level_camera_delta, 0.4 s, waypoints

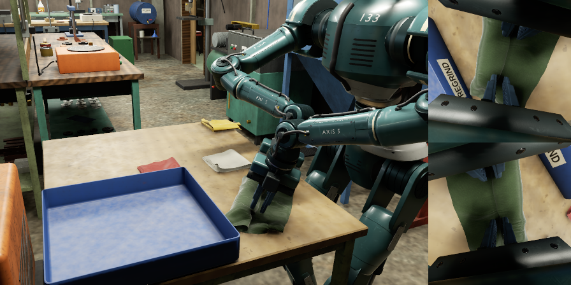R 143 486 905, -33 94 0, -92 -32 22, 14. L 116 485 813, -28 95 16, 92 31 -25, 14. Base. Camera 518, 1 37 93, 100 -2 0

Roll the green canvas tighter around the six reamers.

R499514501497500490500 L499513500497500490500 B500500500
